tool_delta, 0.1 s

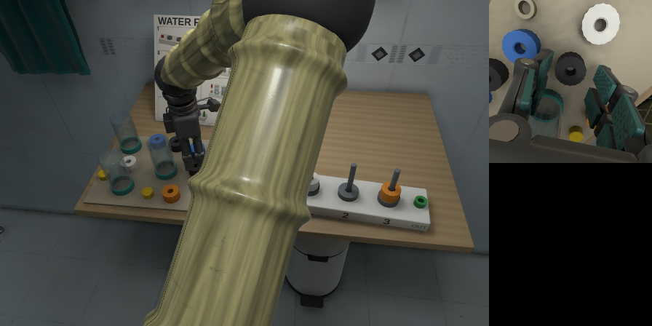R -165 653 671, 0 100 0, 20 0 -98, 50. Base. Camera 722, -4 72 70, 100 6 0

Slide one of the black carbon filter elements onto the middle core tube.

R499500512 B500500500
